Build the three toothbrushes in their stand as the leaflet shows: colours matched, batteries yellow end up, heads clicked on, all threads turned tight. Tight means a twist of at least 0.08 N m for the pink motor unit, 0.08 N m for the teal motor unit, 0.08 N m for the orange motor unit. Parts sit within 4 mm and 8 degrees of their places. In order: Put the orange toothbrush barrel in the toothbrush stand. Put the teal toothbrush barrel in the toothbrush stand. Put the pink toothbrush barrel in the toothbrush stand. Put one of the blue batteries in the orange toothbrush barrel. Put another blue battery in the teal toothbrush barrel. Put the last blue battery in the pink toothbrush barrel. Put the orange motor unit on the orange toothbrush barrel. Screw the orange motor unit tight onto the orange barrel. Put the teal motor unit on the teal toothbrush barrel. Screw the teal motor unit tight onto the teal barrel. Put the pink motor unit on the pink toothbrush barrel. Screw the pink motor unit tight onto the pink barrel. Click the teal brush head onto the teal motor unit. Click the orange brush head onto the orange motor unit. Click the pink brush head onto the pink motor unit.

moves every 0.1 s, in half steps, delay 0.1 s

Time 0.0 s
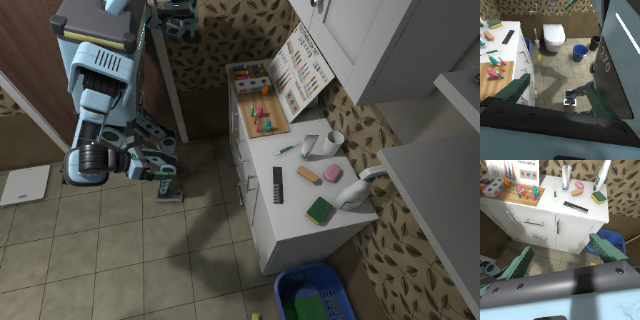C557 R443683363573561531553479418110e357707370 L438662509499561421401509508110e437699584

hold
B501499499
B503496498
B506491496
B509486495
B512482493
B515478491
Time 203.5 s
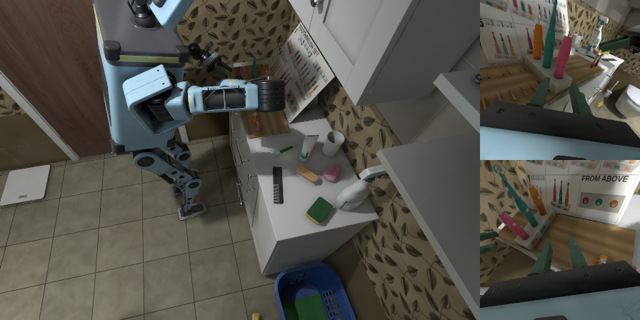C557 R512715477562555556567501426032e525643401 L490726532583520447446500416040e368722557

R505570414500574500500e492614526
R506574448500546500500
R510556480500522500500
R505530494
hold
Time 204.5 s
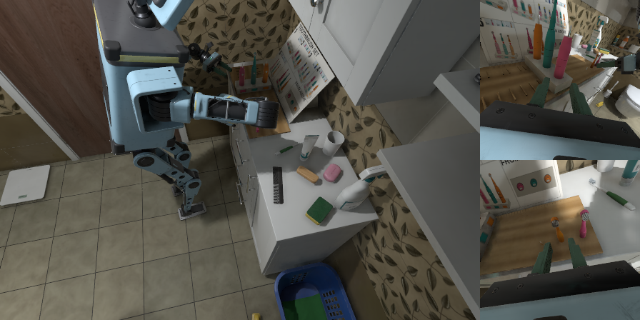C557 R517736459580557516520500402032e524668406 L490726532583520447446500416040e368722557

R526520505
R522516506
R521514504e499506488
R511510502e499508488
R504504499498500501468e500504493
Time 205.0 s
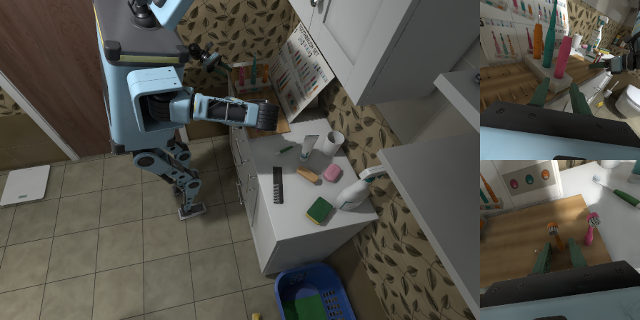C557 R523741460580557516520500402032e524668403 L490726532583520447446500416040e368722556

Re500500497
R500500500500500500500
hold
R500496500
R500474500
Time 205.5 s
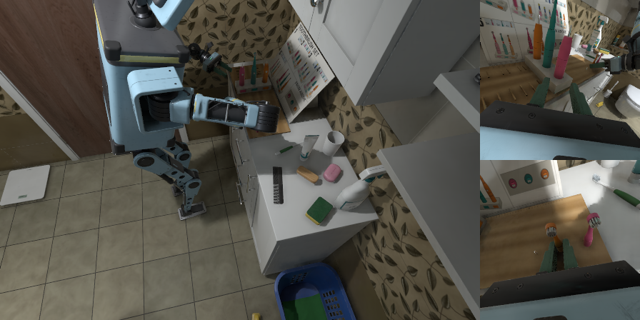C557 R523741460580558516520500402013e524669402 L490726532583520447446500416040e368722557

R502448506500496500500
R510432533500476500500
R520428563500454500500e506424468
R525434584500438500500
R527438595502428499500
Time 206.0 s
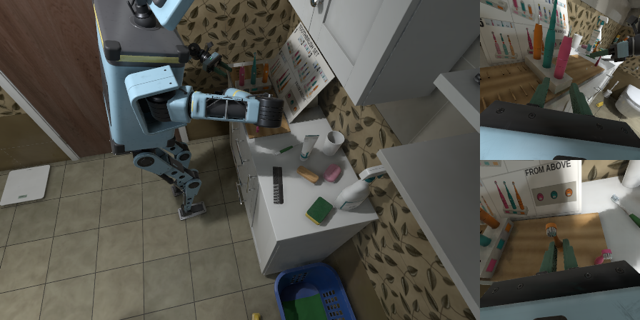C557 R526725470574558535542500409013e525657398 L490726532583520447446500416040e368722557

R524442595502426499500
R522444592500428500500
R521446587500430500500
R520448583501430502500
R519448581501432502500
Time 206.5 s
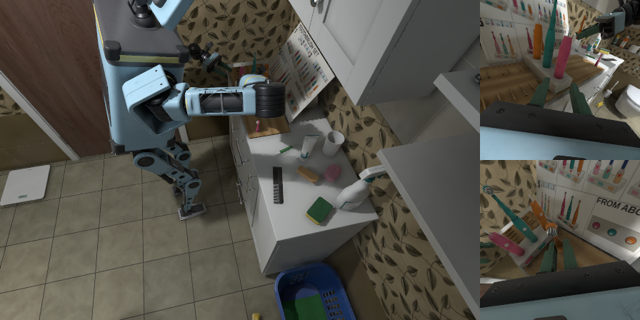C557 R532710494537556574589500454013e523637391 L490726532583520447446500416040e368722556

R518448577501434502500
R518448574501434502500
R517460565500442500500
R513480550500456500500
R506494531500470500500
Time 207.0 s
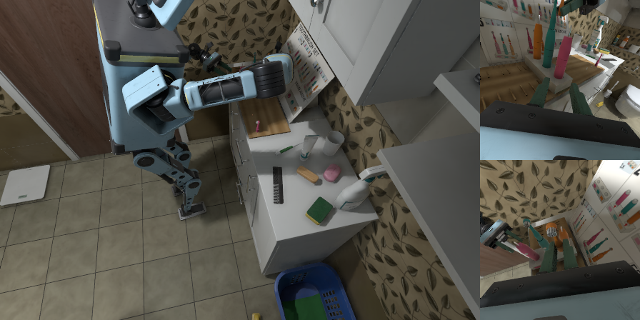C557 R537697514490555583599501511013e522628402 L491726532583520447446500416040e368722556

R501498512
R500498503
hold
hold
R500504523501500502500
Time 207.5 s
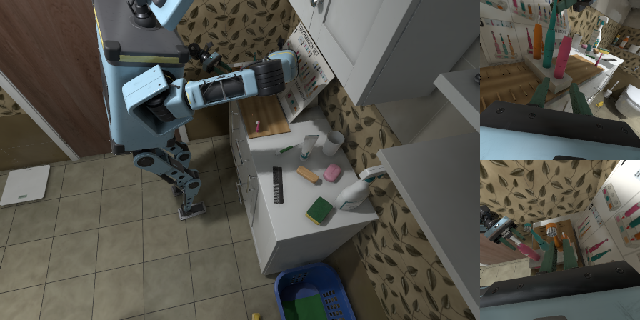C557 R537696517483555582598501520013e523631407 L490726532583520447446500416040e368722556

R499504546
R498504554501502502500
R497504550501502502500
R497512530
R498514511
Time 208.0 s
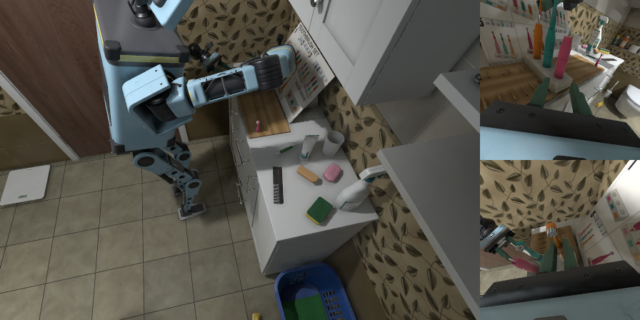C557 R537697528482554582598503520013e522634417 L490726532583520447446500416040e368722557

R501516502
R500516500
R500510500
hold
R500500500
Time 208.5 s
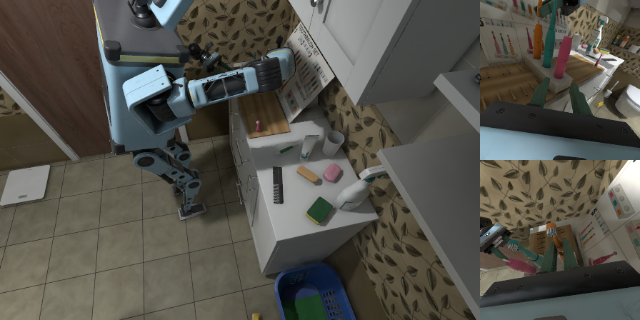C557 R537701528482554583598502519013e523637418 L490726532583520447446500416040e368722556

hold
R500502500
R500508500
R498516501
R500520500
R500524500
R500522500
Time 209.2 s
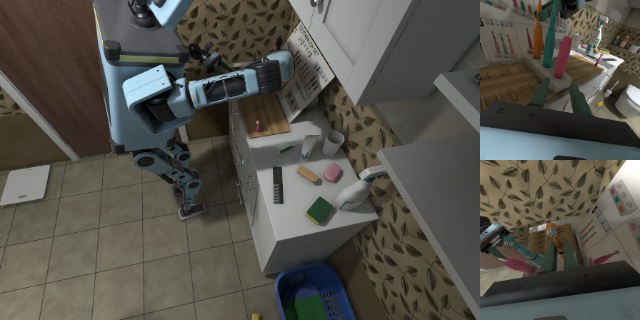C557 R537703529482553583598502519013e523639418 L490726532583520447446500416040e368722556

R499526498
R499526498
hold
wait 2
R500510500498500501500
R502504499498500501515
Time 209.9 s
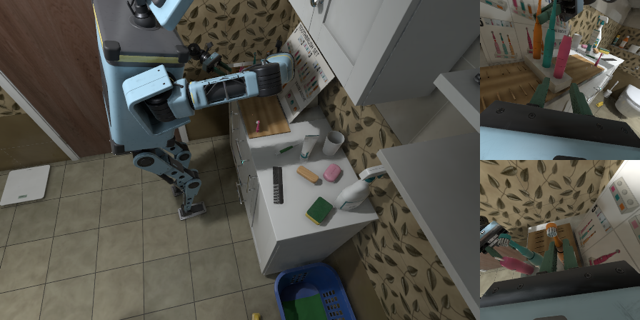C557 R537705529483552583598502519013e523641418 L490726532583520447446500416040e368722556

R502504499498500501500
hold
hold
R502502496
R505488474500502500500
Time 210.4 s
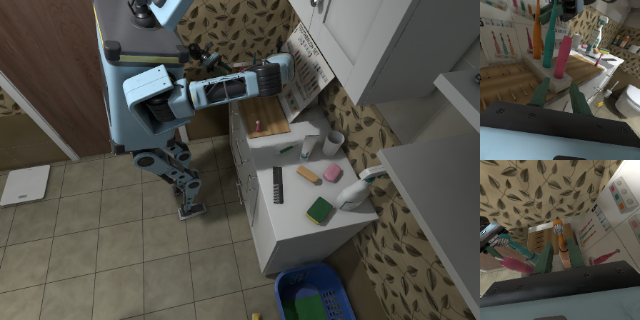C557 R537705528482552583598503519028e524641418 L490726532583520447446500416040e368722556

R507476447500506500504
R498484431499524498500
R483510425497544500500
R473524425498554501500
R470528427497558500500e499504438
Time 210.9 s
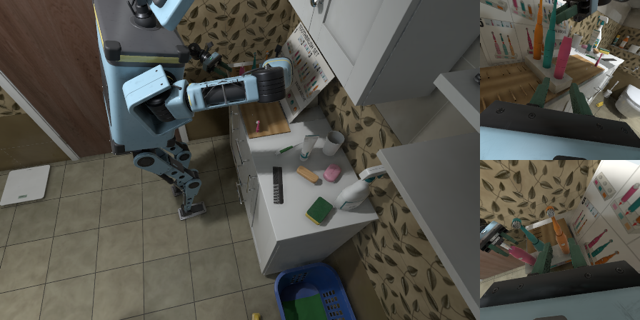C557 R537703515498553585600503501032e524635403 L491725532583520447446500416040e368722557

R469532426497562500500e501522454
R468536421497562500500e503534470
R468532421500564500500
R467534420498564501500
R466536418498566501500
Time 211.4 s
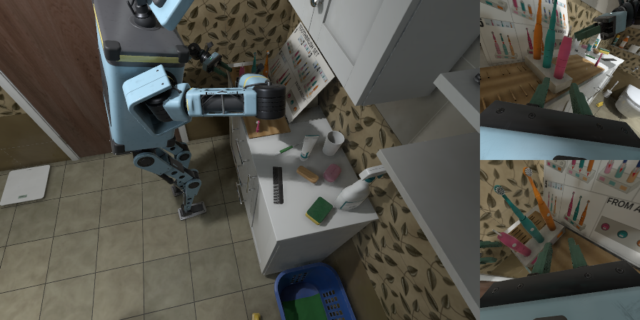C557 R528712494543556571585503447032e524641392 L490726532583520447446500416040e368722556

R465536417498566501500e507560545
R460538410498570501500
R455540404498574501500
R457544400498574501500
R472548403498562501500
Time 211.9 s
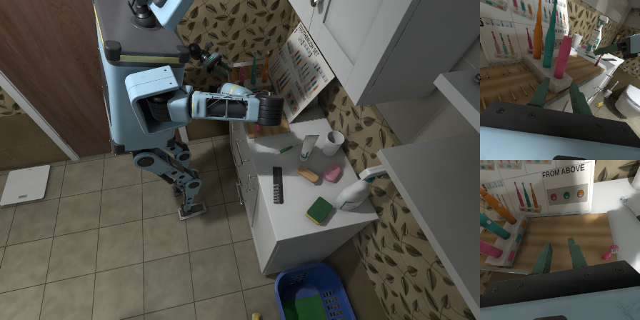C557 R517722469575559530536502407032e525659401 L490726532583520447446500416040e368722557

R493550415500544503500e488554481
R515546434500524500500
R523536455500508500500
R514520479
R504506495
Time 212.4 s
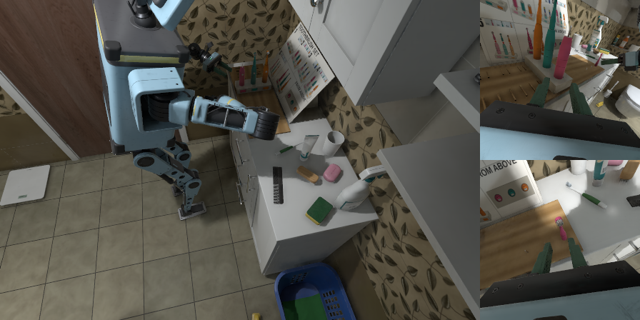C557 R517734448580560503502501400032e523672396 L491726532583520447446500416040e368722557

hold
hold
R517510500497500500500
R532518499497498500500
R532520499
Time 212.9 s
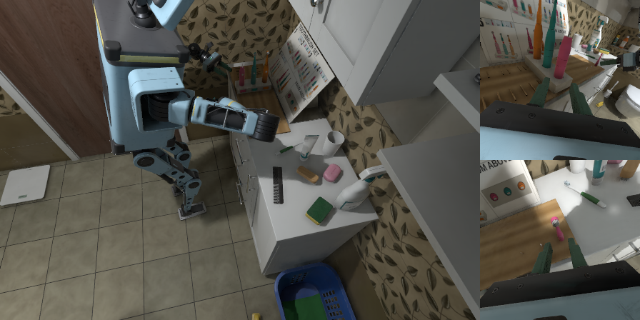C557 R518735448580560502503500400032e523672395 L490726532583520447446500416040e368722557

R526518501
R521516502
R518512501
R510508500
R504502499500500500468
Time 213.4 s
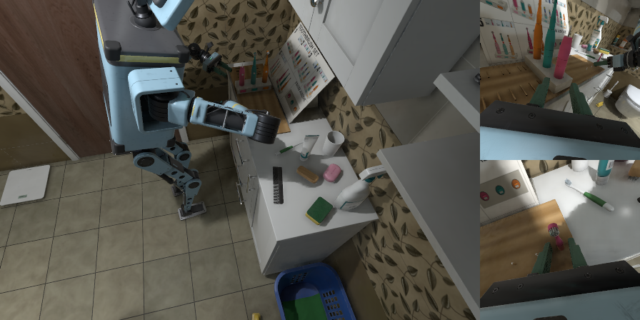C557 R525740448580560503503500400032e523671392 L490726532583520447446500416040e368722557

hold
hold
hold
R500496500
R500474500
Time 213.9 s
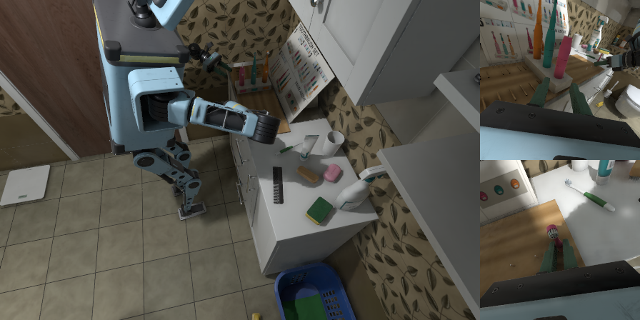C557 R526740448580560503503500400013e523671392 L490726532583520447446500416040e368722557

R498448507500496500500
R492430539500476500500
R483426573499452498500e511432512
R475428599499432498500e510420513
R468432614500422500500e505418504
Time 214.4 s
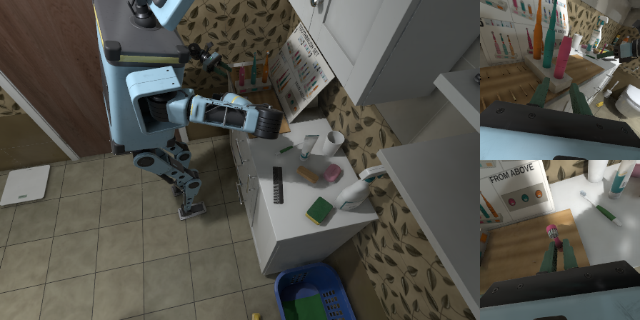C557 R524726456579559517522500402013e524660392 L491726532583520447446500416040e368722557

R465434619501418502500e498418494
R464434618503418500500e492416493
R461436615503418500500
R459436611500418500500
R459436609500420500500
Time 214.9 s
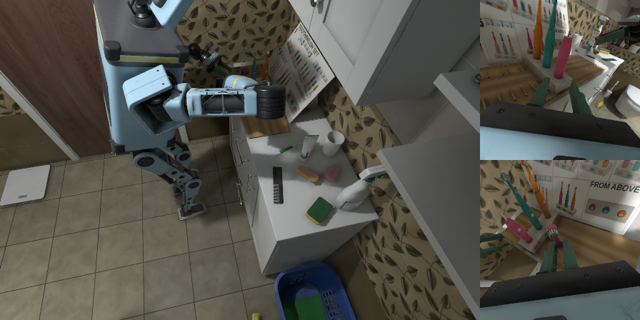C557 R515708487546558567582501443013e524638393 L490726532583520447446500416040e368722557

R462440599500424503500
R469460576500440503500
R480482553501458502500
R490496527501478502500
hold
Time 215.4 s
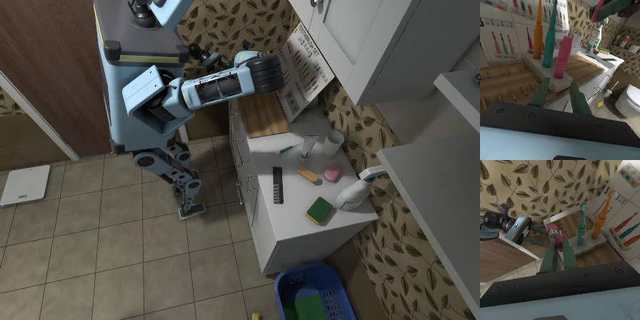C557 R505695510500558582600501499013e520622402 L490726532583520447446500416040e368722556

R500500500
hold
hold
hold
R502504523
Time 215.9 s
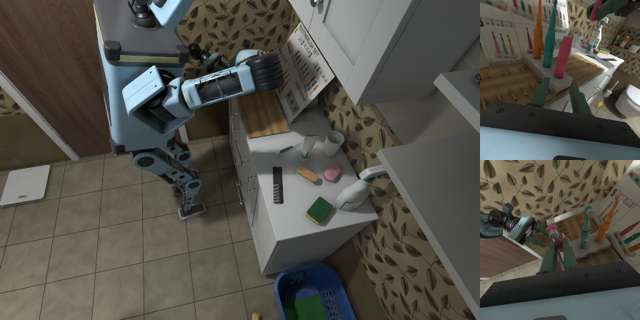C557 R505695511497558582600502502013e520622403 L490726532583520447446500416040e368722557

R507508545
R507510552500498500500
R506508548
R503510530503500500500
R501514512
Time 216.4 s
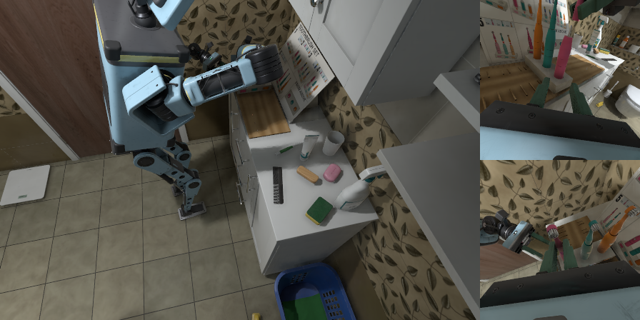C557 R506697522496557582600502503013e520623413 L490726532583520447446500416040e368722557

R501518502
R500516500
R500510500
hold
hold
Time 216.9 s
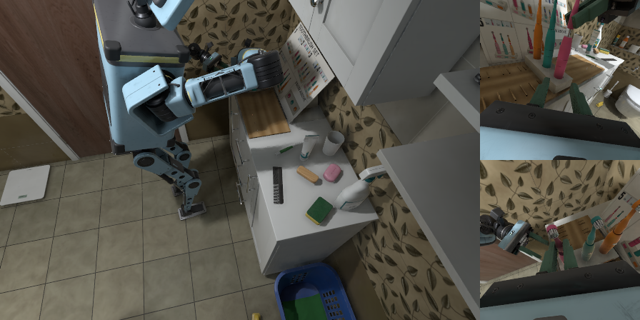C557 R506701523497557582600502503013e521628414 L490726532583520447446500416040e368722557

R500510500
R500516500
R500522500
R500522500
R500524500
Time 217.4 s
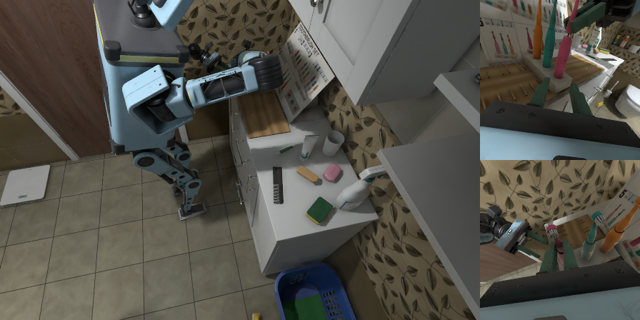C557 R506703523497556583600502503013e522631414 L490726532583520447446500416040e368722556

R498528501
R498522501
hold
hold
hold
R500512500497500500500
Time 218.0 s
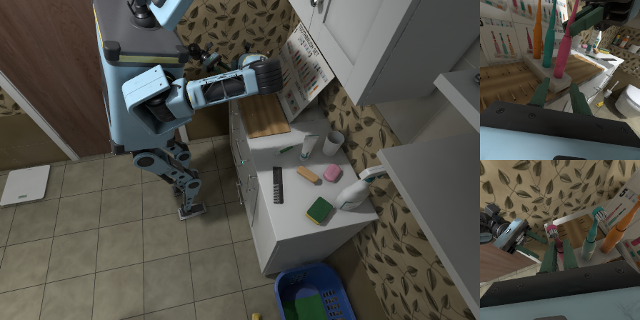C557 R506705523497555583600501503013e523634413 L490726532583520447446500416040e368722556

R502504499500500500515
R503502500
hold
hold
R499498496
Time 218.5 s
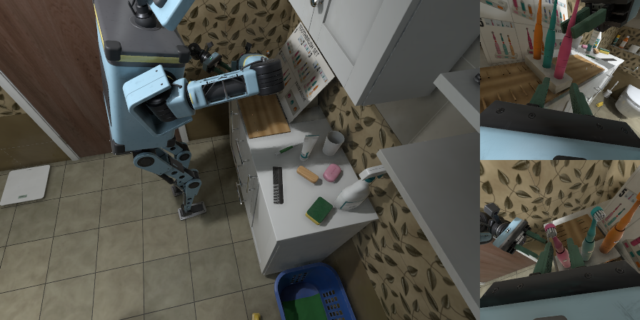C557 R507705523497555583600501503028e523634413 L491725532583520447446500416040e368722557

R500486480
R501474459
R502464443
R502458433500500500532
R502456426
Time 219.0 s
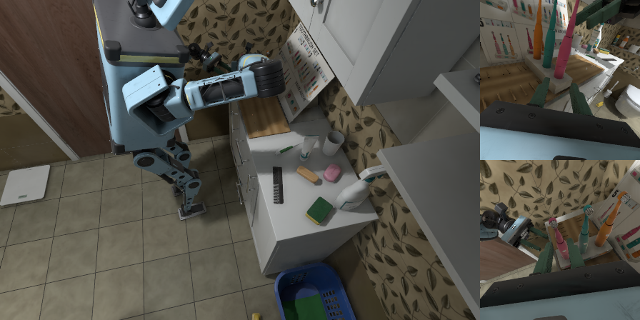C557 R507698513497555583600501503029e522629405 L490726532583520447446500416040e368722557

R502458426
R501466439
R500476457
R500488477
hold
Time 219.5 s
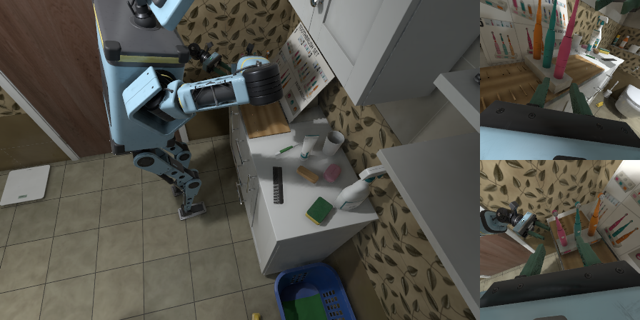C557 R507689497497555584600501503060e517619387 L490726532583520447446500416040e368722556

hold
hold
hold
hold
hold
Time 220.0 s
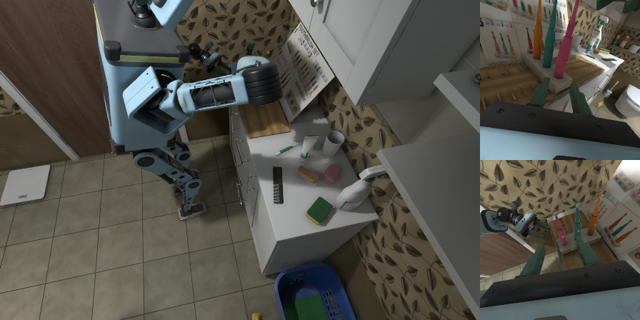C557 R507689497497555583600501503060e517618386 L490726532583520447446500416040e368722557

hold
hold
hold
hold
hold
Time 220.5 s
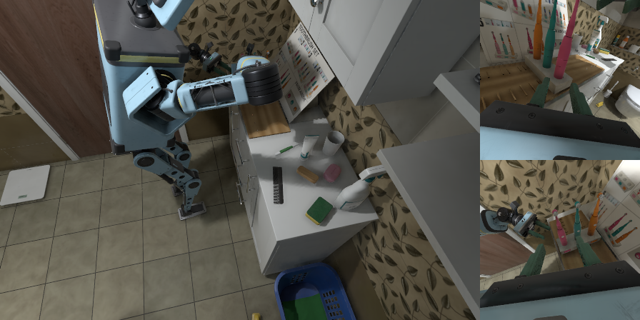C557 R507689497497555583600501503060e517618386 L490726532583520447446500416040e368722557

done
